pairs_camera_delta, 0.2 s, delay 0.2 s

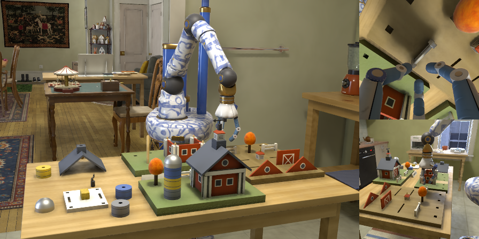R 191 77 1650, -1 98 21, 51 19 -84, 28, tips 0 -22 147, 19 11 147, -20 11 147. Base. Camera 488, 2 -98 -21

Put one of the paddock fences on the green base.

position x=+15 y=+14 z=+11 rotation rx=-0.3 ry=+10.8 rz=+3.0 grip=-1 thumb thumb_x=+0 thumb_y=-1 thumb_z=+0 index index_x=+0 index_y=+0 index_z=+0 middle middle_x=+0 middle_y=+0 middle_z=+0
